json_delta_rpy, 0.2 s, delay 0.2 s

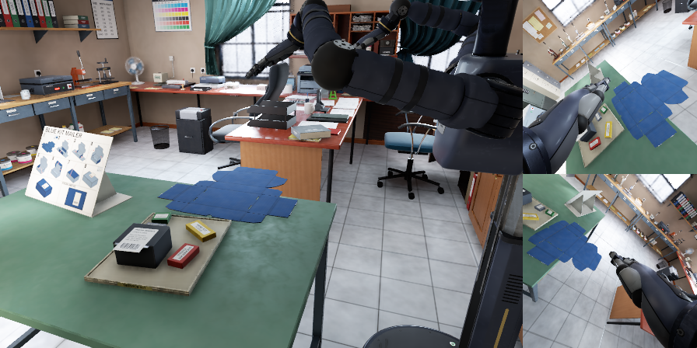R 378 -403 1314, 0 0 -100, 100 0 0, 28, tips 56 104 74, 26 140 101, 4 153 102, -18 145 98, -39 120 89. L 586 6 1291, 2 -11 -99, -99 12 -4, 28, tips 55 -104 74, 26 -140 101, 5 -153 102, -18 -143 100, -40 -123 85. Base. Camera 258 1043 1425, 33 -87 -37, -94 -35 -1

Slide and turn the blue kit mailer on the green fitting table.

{"left": {"position": {"x": 39.2, "y": -3.0, "z": -47.3}, "rotation": {"roll": -1.9, "pitch": -1.8, "yaw": -1.8}, "grip": 0.30}}
